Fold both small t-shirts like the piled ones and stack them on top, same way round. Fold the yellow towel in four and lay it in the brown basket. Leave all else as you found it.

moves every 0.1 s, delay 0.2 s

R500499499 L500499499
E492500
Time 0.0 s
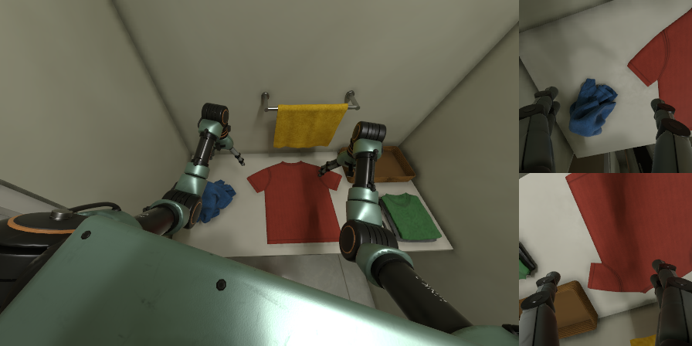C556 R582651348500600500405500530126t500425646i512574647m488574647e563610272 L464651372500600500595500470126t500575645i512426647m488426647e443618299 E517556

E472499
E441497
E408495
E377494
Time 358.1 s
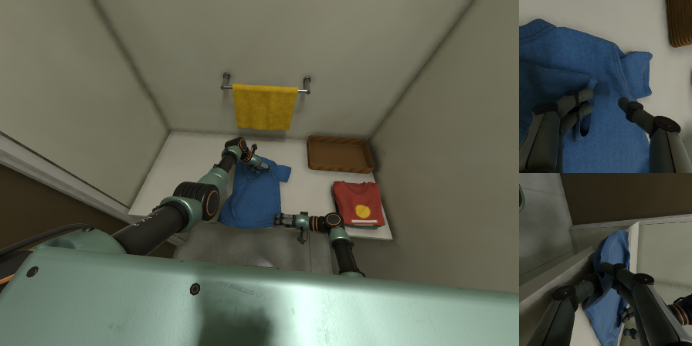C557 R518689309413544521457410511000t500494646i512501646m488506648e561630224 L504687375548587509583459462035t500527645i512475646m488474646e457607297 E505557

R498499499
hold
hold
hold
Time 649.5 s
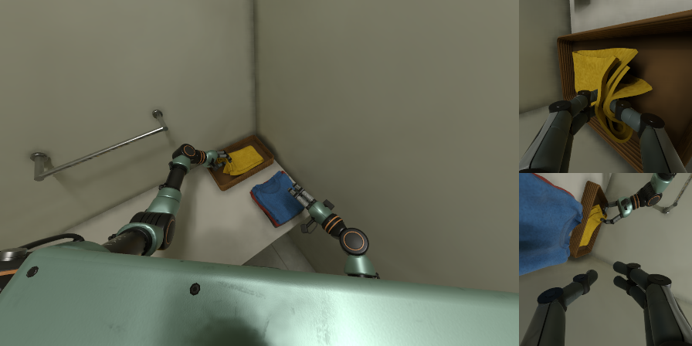C557 R532640321446524581452413494021t500480646i512519647m488519647e557622195 L459678383556572540441569458004t500511646i512490647m488489647e427620282 E505557

L497508498497500504500
L498507498498500504500
L498507498498500503500
L499506498498500502500
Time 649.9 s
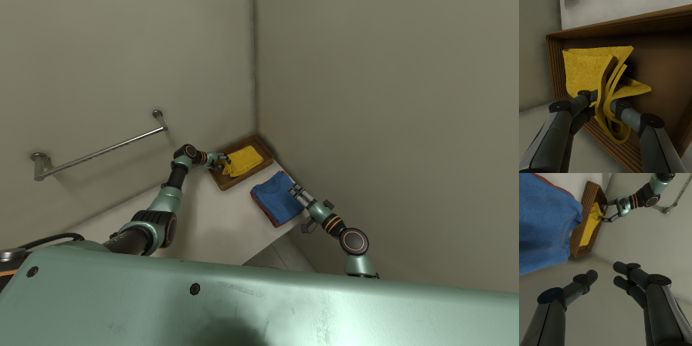C557 R532640321446524581452413494021t500480646i512519647m488519647e557622195 L457681383552577537438564455004t500511646i512490647m488489647e428619283 E505557

L499503499499500502500
L500501499
hold
hold
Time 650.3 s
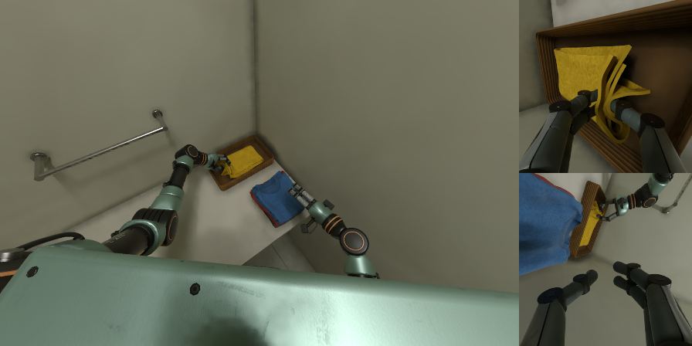C557 R532640321446524581452413494021t500480646i512519647m488519647e557622195 L457684382550579536436562454004t500511646i512490647m488490647e429619284 E505557

L500499499
Lt500470482i500524488m500523489
L501499500t500480489i500515493m500514493
L501498500t500499497i500499498m500499498
L502497500t500511500i500489500m500489500
L502497500t500512500i500487500m500488500
L502497500t500512500i500488500m500489500
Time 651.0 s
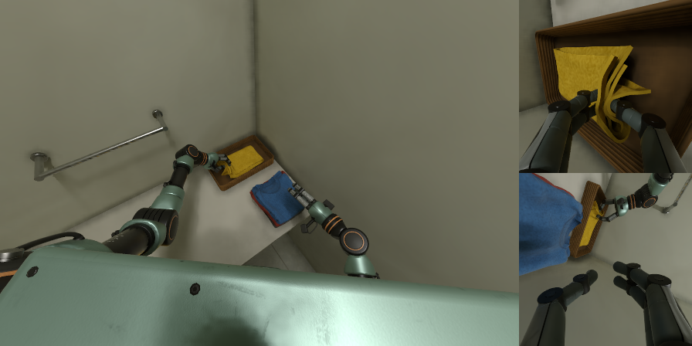C557 R532640321446524581452413494021t500480646i512519647m488519647e557622195 L457684383550579536436562454008t500513645i512489647m488487646e429619284 E505557

L502497501t500506500i500494500m500495500
L502497501t500501500i500499500m500499500
L502497500
L502497500t500498500
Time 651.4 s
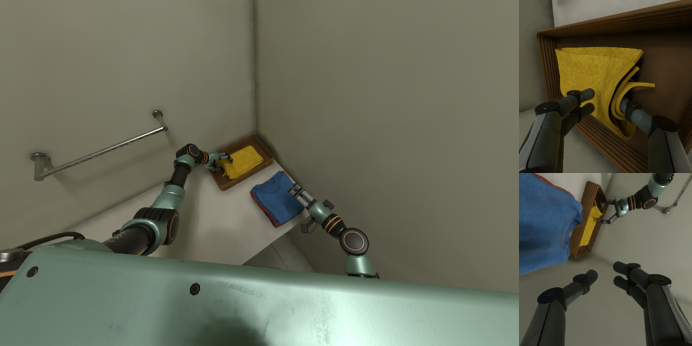C557 R532640321446524581452413494021t500480646i512519647m488519647e557622195 L458683383550579536436562454031t500525646i512477647m488477646e430618285 E505557

Lm500501500
L501498500
hold
hold
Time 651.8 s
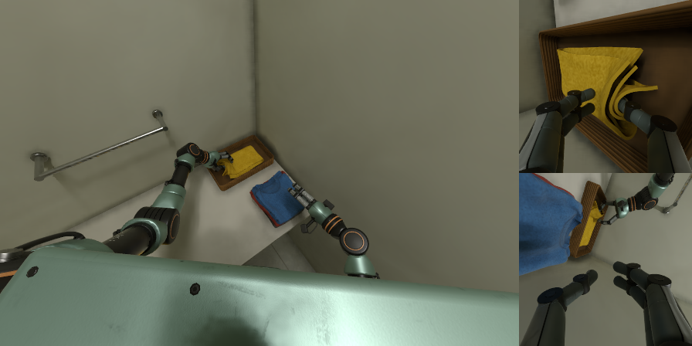C557 R532640321446524581452413494021t500480646i512519647m488519647e557622195 L458682384550579536436561454029t500523646i512478647m488478646e430618285 E505557

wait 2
L498497496
L496496494
L495495492
L495493491
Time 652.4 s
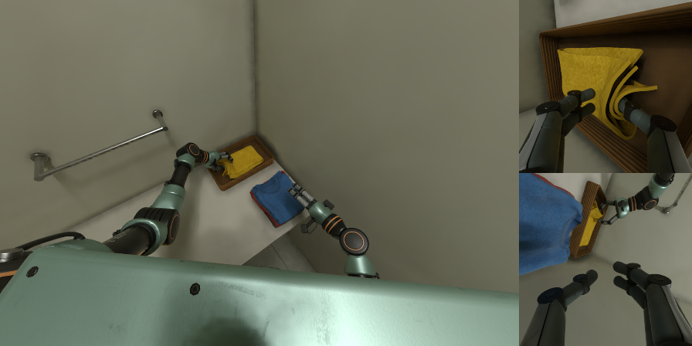C557 R532640321446524581452413494021t500480646i512519647m488519647e556622194 L458682383550579536436561454029t500523646i512478647m488478646e430619284 E505557

L494492490500499500500
L493490490501498500500
L492488489501498499500
L491486488501498498500
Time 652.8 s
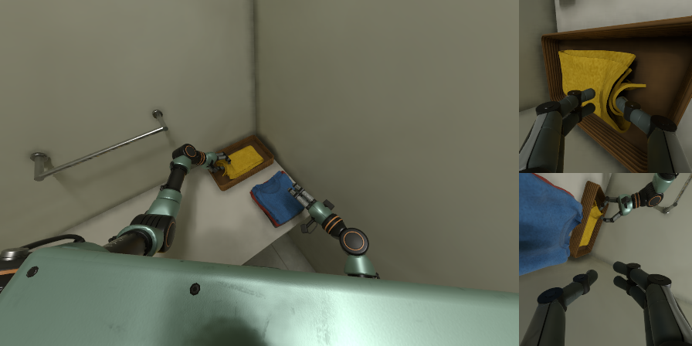C557 R532640321446524581452413494021t500480646i512519647m488519647e557622195 L456679380549579537437561453029t500523646i512478647m488478646e428620280 E505557

L491485488502497497500
L492485488503495497500
L495483487504495496500
L497483487504496495500
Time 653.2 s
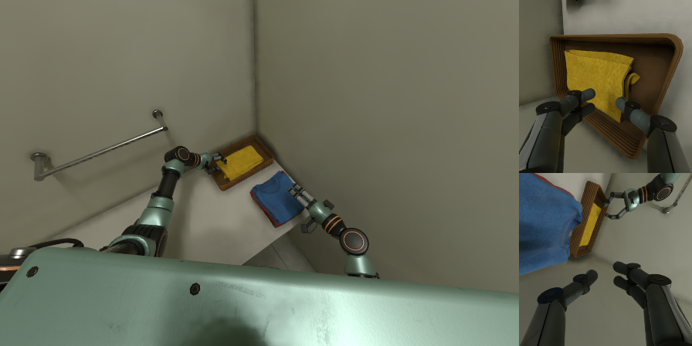C557 R532640321446524581452413494021t500480646i512519647m488519647e557622195 L452674375550577540440564452028t500523646i512478647m488478646e423623274 E505557

L498488491503497496500
hold
hold
hold
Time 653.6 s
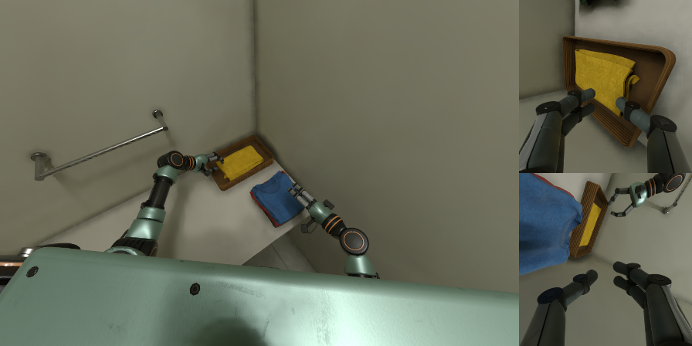C557 R532639321446524581452413494021t500480646i512519647m488519647e557622195 L450669372551572547447569452028t500523646i512478647m488478646e418624266 E505557

L501499499
hold
hold
L500499498
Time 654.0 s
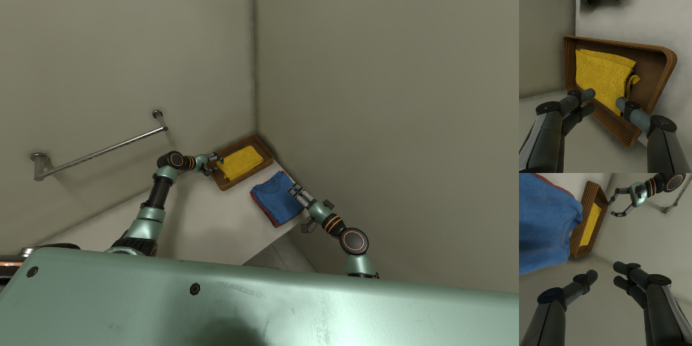C557 R532640321446524581452413494021t500480646i512519647m488519647e557622195 L450669372552572547447569452028t500523646i512478647m488478646e417624265 E505557

hold
hold
hold
L503500500499499502500t500508500i500492500m500491500
L505500502497498503500t500517500i500483500m500483500
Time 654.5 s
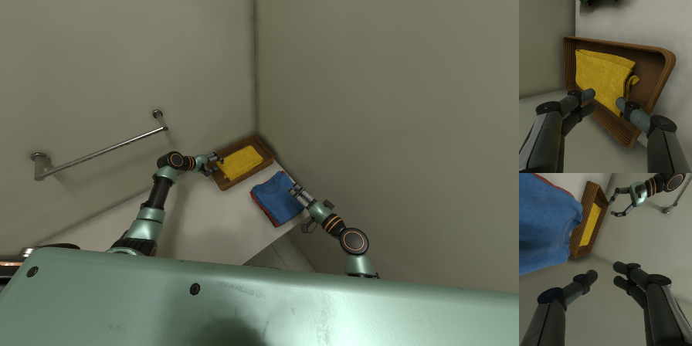C557 R532640321446524581452413494021t500480646i512519647m488519647e557622195 L450669372552572547447569452028t500523646i512478647m488478646e417624265 E505557

L507501503496498504500t500524500i500476500m500476500
L506502502496497504500t500522500i500478500m500478500
L506502502497497504500
L506502503496497504500m500493500
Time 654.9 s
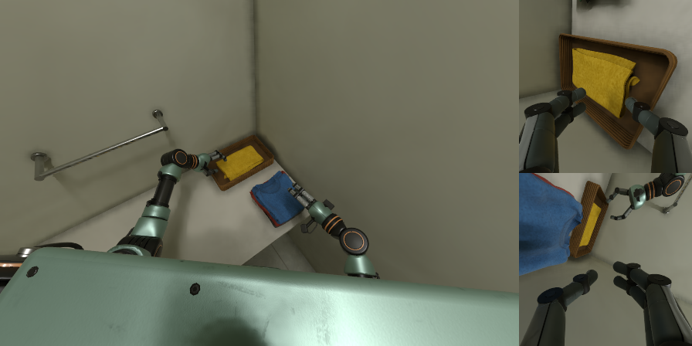C557 R532640321446524581452413494021t500480646i512519647m488519647e557622195 L452670373547576545445565448064t500541646i512461647m488461647e420625267 E505557

L506502503496498504500
L506502503496498504500
L506503504496499504500
L506504504496500505500
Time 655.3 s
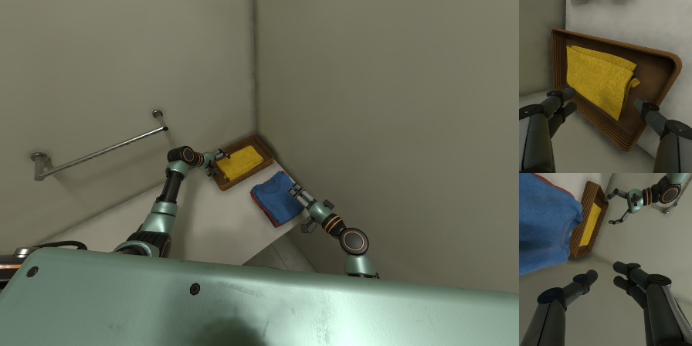C557 R532640321446524581452413494021t500480646i512519647m488519647e557622195 L454671374541581542444559442084t500551646i512450647m488450647e425625270 E505557

L505504504496500504500
L505504504496500504500
L505504504496501504500
L505504504496502504500
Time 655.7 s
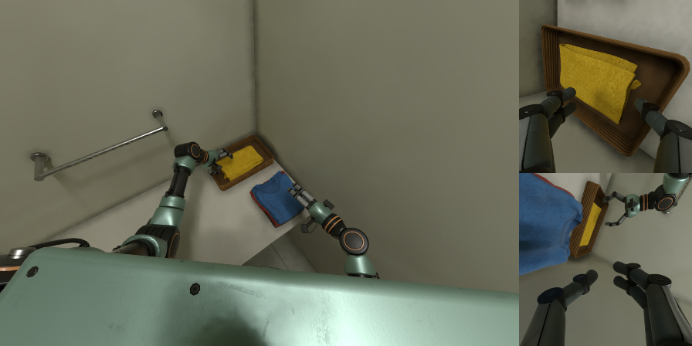C557 R532640321446524581452413494021t500480646i512519647m488519647e556622195 L456673376536585538441552439084t500551646i512450647m488450647e430624274 E505557

L504504504496503504500
L503504504496503504500
L503505503496503504500
L503505503497503504500
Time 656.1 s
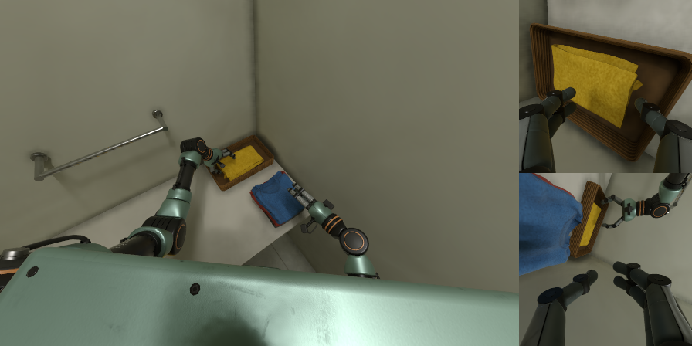C557 R532640321446524581452413494021t500480646i512519647m488519647e556622195 L458676378532589531436545438084t500551646i512450647m488450647e434622279 E505557

L503505503497504504500
L503506503497504504500
L502508502497502504500
L502511501
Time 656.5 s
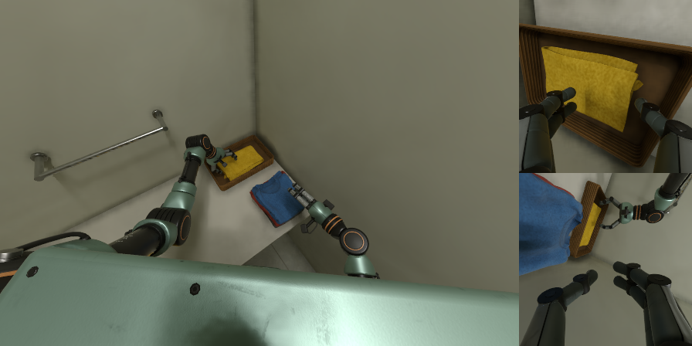C557 R532640321446524581452413494021t500480646i512519647m488519647e556622195 L459678379529592525430538439084t500551646i512450647m488450647e438619284 E505557

L501512500498500502500
L501511500
L501506500
L500502499500500501500
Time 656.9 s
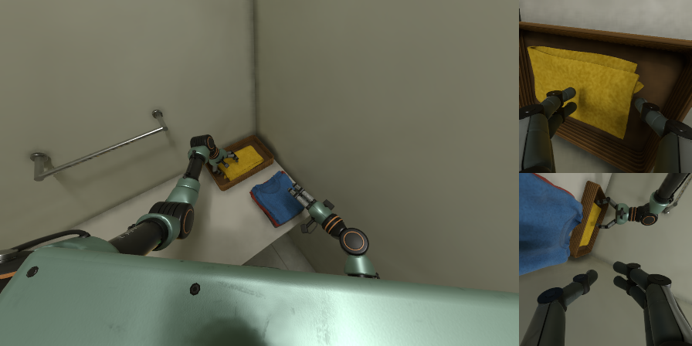C557 R532640321446524581452413494021t500480646i512519647m488519647e556622195 L460683380526594522428533439084t500551646i512450647m488450647e440617288 E505557

hold
hold
hold
hold
L499499500
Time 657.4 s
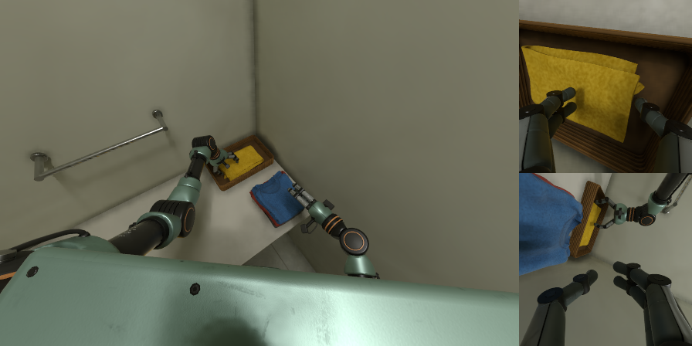C557 R532640321446524581452413494021t500480646i512519647m488519647e556622195 L460685380525595521428533439084t500551646i512450647m488450647e440616289 E505557

hold
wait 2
L500500499
L501503499500499500500
L502504500
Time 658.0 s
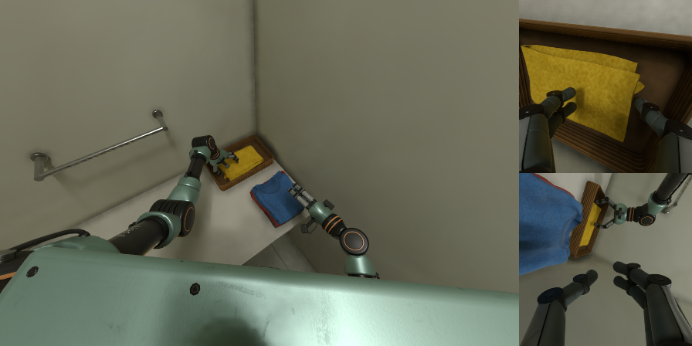C557 R532640321446524581452413494021t500480646i512519647m488519647e556622195 L460685380525595521428533439084t500551646i512450647m488450647e440616289 E505557

L503504501
L504503501
L505501501
L506500501
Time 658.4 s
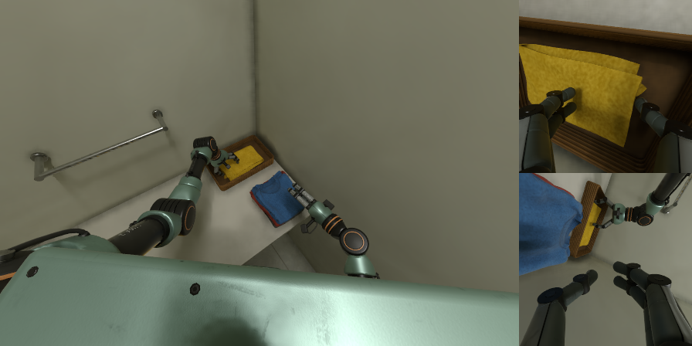C557 R532640321446524581452413494021t500480646i512519647m488519647e556622195 L461687381525595521429532438084t500551646i512450647m488450647e441616290 E505557

L506499500
L506499498
L505499497
L505499496
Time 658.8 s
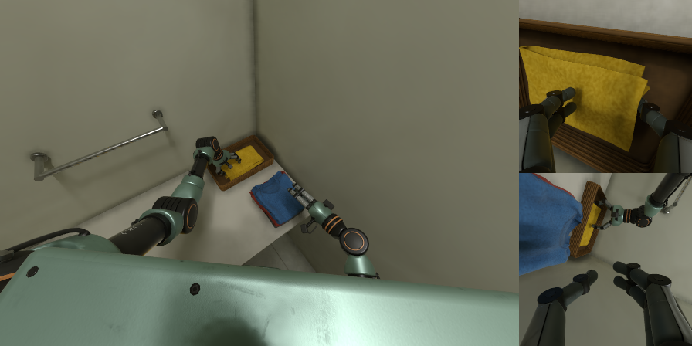C557 R532640321446524581452413494021t500480646i512519647m488519647e556622195 L463687381525595521429533438084t500551646i512450647m488450647e442615291 E505557

L504499495
L504500494
L504500494
L504499495
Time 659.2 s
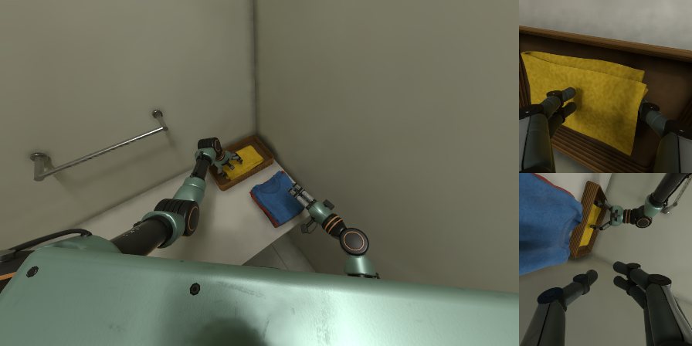C557 R532640321446524581452413494021t500480646i512519647m488519647e556622195 L465687380524595521429533438084t500551646i512450647m488450647e443616290 E505557

L503499494
L503499494
L503500494
L503500494
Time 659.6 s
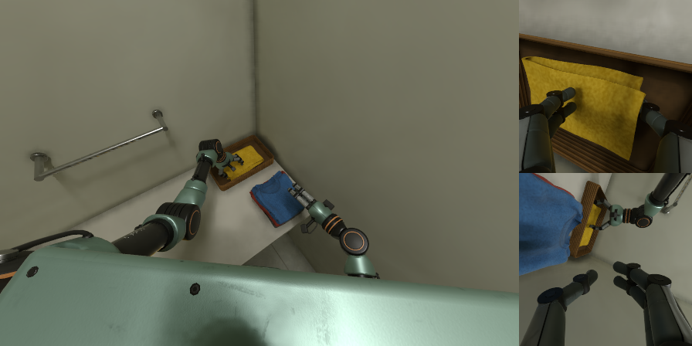C557 R532640321446524581452413494021t500480646i512519647m488519647e556622195 L466687378524595521429533438084t500551646i512450647m488450647e444617287 E505557

L503499493
L503499493
L502499494
hold
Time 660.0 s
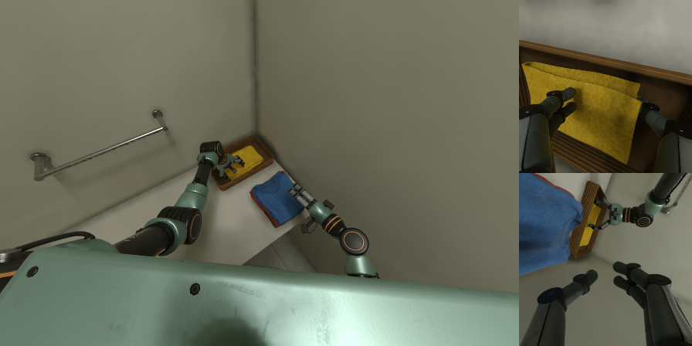C557 R532640321446524581452413494021t500480646i512519647m488519647e556622195 L468687375524595521429533438084t500551646i512450647m488450647e445619285 E505557

hold
hold
L500498496
L500498492
L499497491
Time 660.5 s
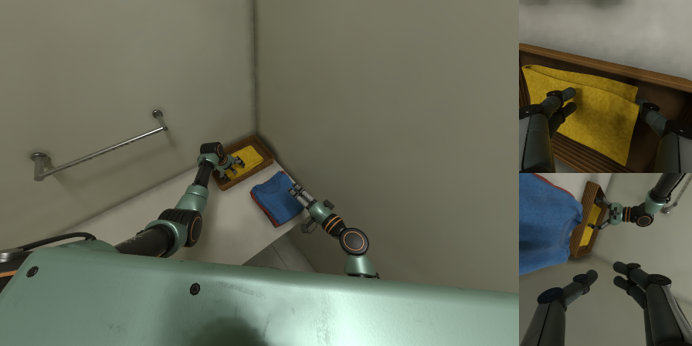C557 R532640321446524581452413494021t500480646i512519647m488519647e556622195 L468688375525595521429533438084t500551646i512450647m488450647e445620284 E505557

L497495492
L496492494
L496488494
L496483495502499498500
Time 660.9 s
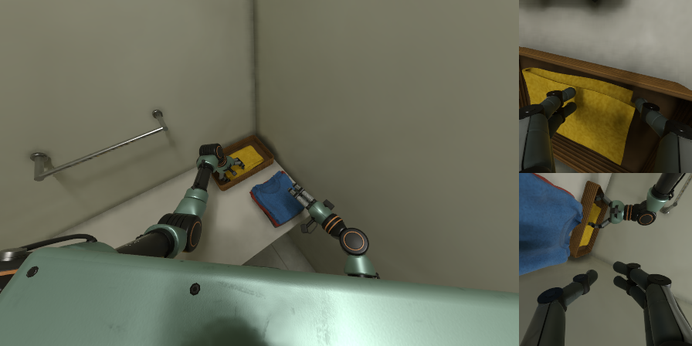C557 R532640321446524581452413494021t500480646i512519647m488519647e556622195 L467687372524595522429533438084t500551646i512450647m488450647e445621281 E505557

L495478495504499495500
L493473495506498493500
L491469493507498492500
L489469492509497490500
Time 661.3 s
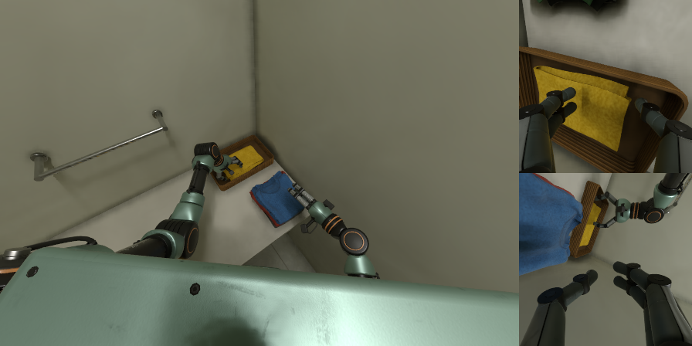C557 R532640321446524581452413494021t500480646i512519647m488519647e556622195 L466680370527593524430536438084t500551646i512450647m488450647e442624276 E505557

L488471491510497489500
L489476489510498489500
L490480489510498490500
L494488492
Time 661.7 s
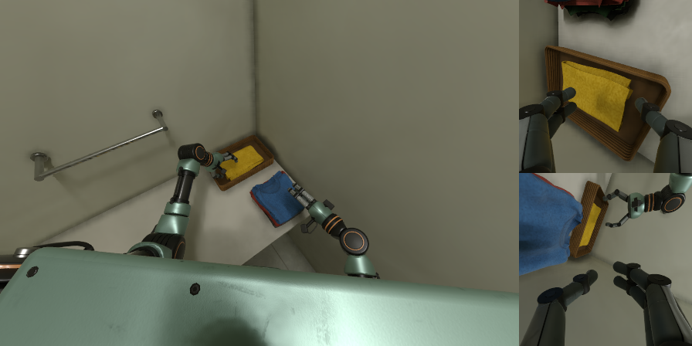C557 R532640321446524581452413494021t500480646i512519647m488519647e557622195 L462668368538585536439552441084t500551646i512450647m488450647e433627268 E505557

hold
L500498499501500499500
hold
L500499499
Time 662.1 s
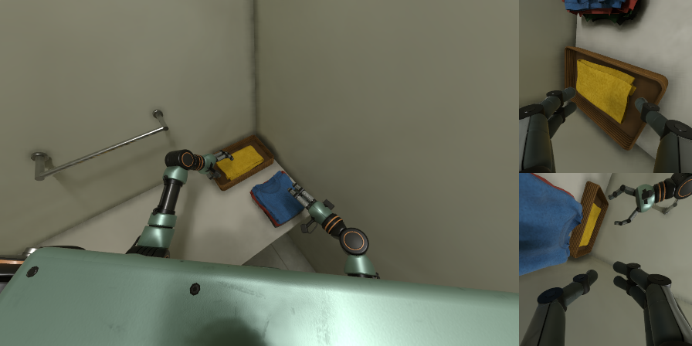C557 R532639322446524581452413494021t500480646i512519647m488519647e557622195 L459662365544578544445562445084t500551646i512450647m488450647e426627261 E505557

R500499498t500496500i500504500m500504500 L500499498t500503500i500496500m500496500
R502498495t500488500i500512500m500512500 L499498494501501499500t500508500i500492500m500492500
R504498493t500480500i500520500m500520500 L497496489502501498500m500492500
R506497489t500474500i500526500m500525500 L495494483503501497500
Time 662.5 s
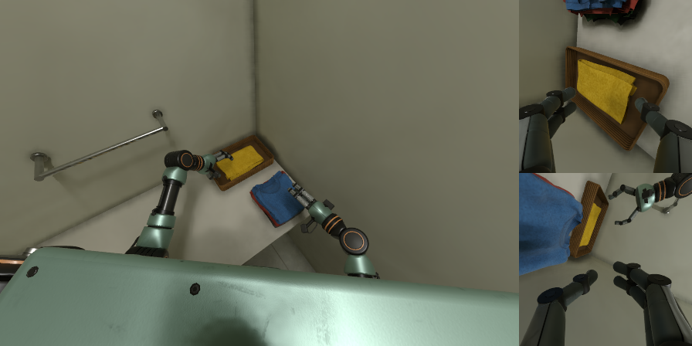C557 R532640321446524581452413494023t500480646i512519647m488519647e557622195 L459662365545577545445563445085t500552646i512450647m488450647e425627260 E505557

R507497487500499500500t500478500i500522500m500522500 L493493478504502496500
R508496485i500515499 L493492477505502495500
R508497485 L493492477505502495500
R508497486 L494493477505503495500
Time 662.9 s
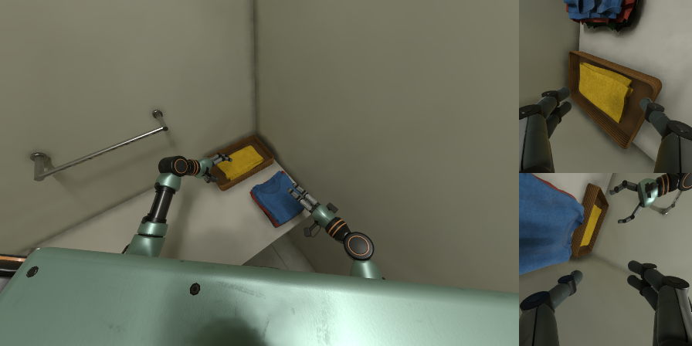C557 R534639318446524581452413494071t500455646i512543647m488543647e562620191 L457660359549574547447567449099t500559646i512443647m488442647e418627253 E505557

R508498487i500501500 L494493477504503496500
R508499487500499500500 L495492476504503496500
R508499486 L496492476503503496500
R508499486 L496492476503503496500
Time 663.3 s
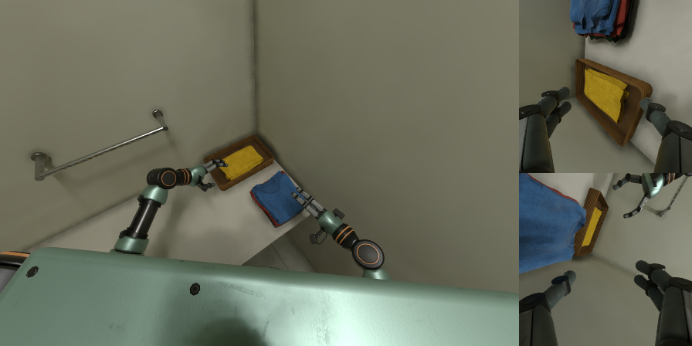C557 R537638312446524580452413494084t500449646i512550646m488550647e571615186 L455658350555567549450574455100t500559646i512443647m488442647e407624243 E505557

R508500487 L496492477502503497500
R508501487 L497493477502504497500
R508501487501499500500 L497493477502504497500
R508501487 L497493477502504498500
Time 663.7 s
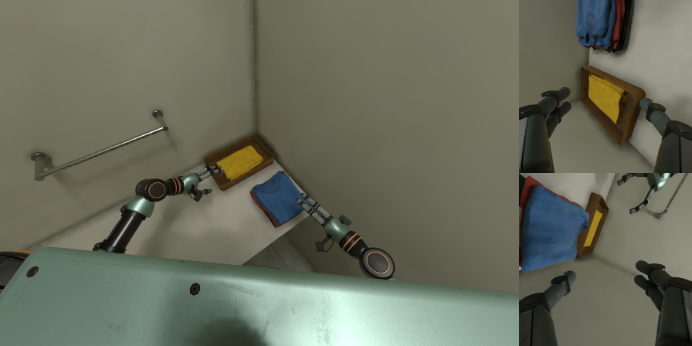C557 R541638307445524580452413493084t500449646i512551647m488550647e581610183 L453654340560563550452578460100t500559646i512443647m488442647e395617235 E505557

R508501487 L497493476502504498500
R507501488 L498493477502504498500
R507501488 L498493478502504497500
R506501491500500500500 L498494482
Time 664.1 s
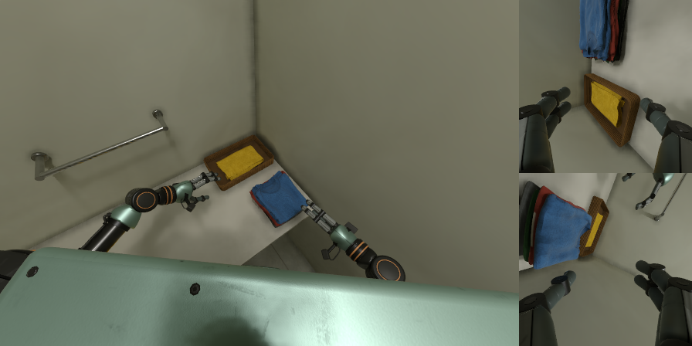C557 R544638302444524579452413492084t500449646i512551647m488550647e590603180 L452652331565559548452581465100t500559646i512443647m488442647e384606230 E505557

R504501493 L498496488501502499500
R503501496 L499498494
L500499498
hold
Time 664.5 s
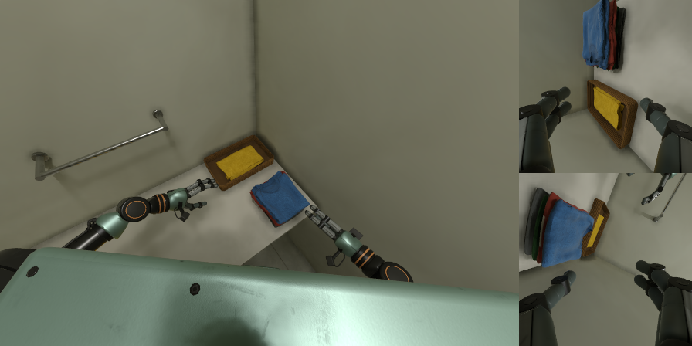C557 R546639298444524579452413492084t500449646i512551647m488550647e597597179 L451649323568556546453583469100t500559646i512443647m488442647e375595229 E505557

hold
hold
hold
R501499500
hold
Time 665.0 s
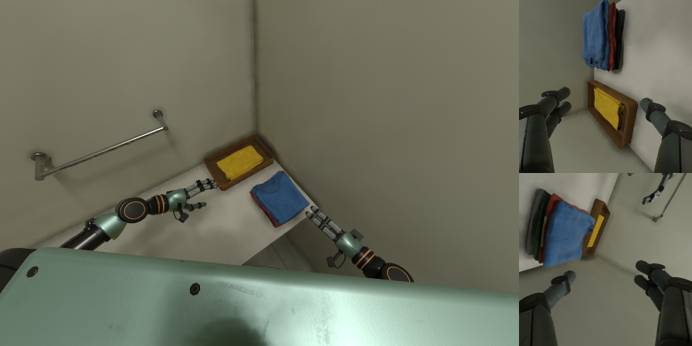C557 R546639297444524579452413492084t500449646i512551647m488550647e597597179 L451649323569556546453583469100t500559646i512443647m488442647e374594229 E505557

hold
hold
hold
hold
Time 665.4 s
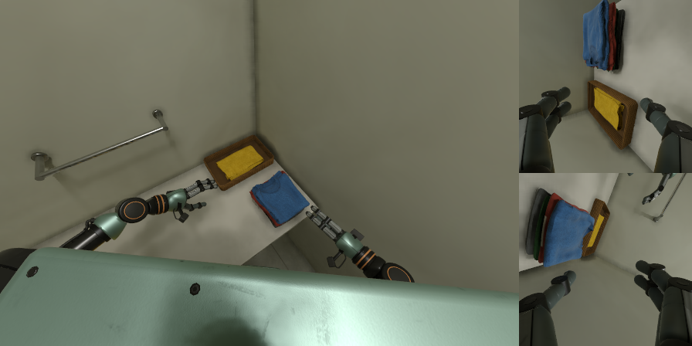C557 R547639298444524579452413492084t500449646i512551647m488550647e598597179 L450649323569556546453583469100t500559646i512443647m488442647e374594229 E505557

hold
hold
hold
hold
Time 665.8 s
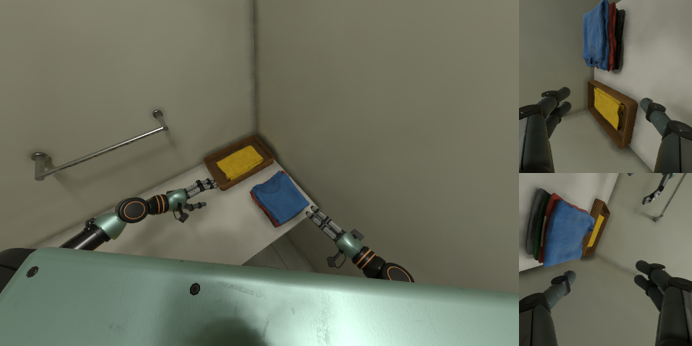C557 R547639298444524579452413492084t500449646i512551647m488550647e598597179 L451649323569556546453583469100t500559646i512443647m488442647e374594229 E505557

hold
hold
hold
hold
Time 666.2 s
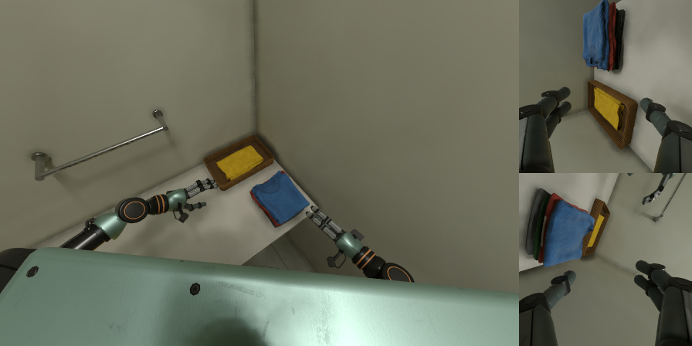C557 R547639298444524579452413492084t500449646i512551647m488550647e598597179 L451649323569556546453583469100t500559646i512443647m488442647e374594229 E505557

done
